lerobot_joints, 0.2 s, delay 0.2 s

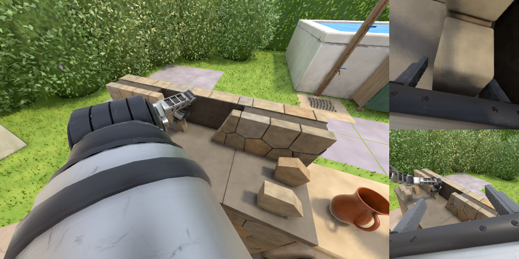R joints 46 36 -6 116 -66 72 -43, 392 -102 1305, 9 99 -7, 94 -7 33, 110. L joints 1 58 6 63 34 -87 -74, 264 682 833, -27 32 -91, 77 64 0, 94. Torso joints 482. Base. Head 63 43. Camera 78 74 1359, 33 65 -69, 89 -45 0
{"right_j1.pos": 45.6, "right_j2.pos": 36.1, "right_j3.pos": -6.1, "right_j4.pos": 116.1, "right_j5.pos": -65.5, "right_j6.pos": 71.7, "right_j7.pos": -42.6, "right_grip.pos": 100, "left_j1.pos": 1.0, "left_j2.pos": 57.7, "left_j3.pos": 5.6, "left_j4.pos": 62.7, "left_j5.pos": 34.1, "left_j6.pos": -87.3, "left_j7.pos": -73.6, "left_grip.pos": 85, "t1.pos": 481.6, "forward.pos": 0.0, "left.pos": 0.0, "turn_left.pos": 0.0, "pan.pos": 63.0, "tilt.pos": 43.5}

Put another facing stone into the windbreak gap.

{"right_j1.pos": 45.6, "right_j2.pos": 36.1, "right_j3.pos": -6.1, "right_j4.pos": 116.1, "right_j5.pos": -65.5, "right_j6.pos": 71.7, "right_j7.pos": -42.6, "right_grip.pos": 100, "left_j1.pos": -3.1, "left_j2.pos": 60.6, "left_j3.pos": 9.5, "left_j4.pos": 72.9, "left_j5.pos": 36.6, "left_j6.pos": -95.4, "left_j7.pos": -70.1, "left_grip.pos": 85, "t1.pos": 481.4, "forward.pos": 0.0, "left.pos": 0.0, "turn_left.pos": 0.0, "pan.pos": 63.0, "tilt.pos": 43.5}
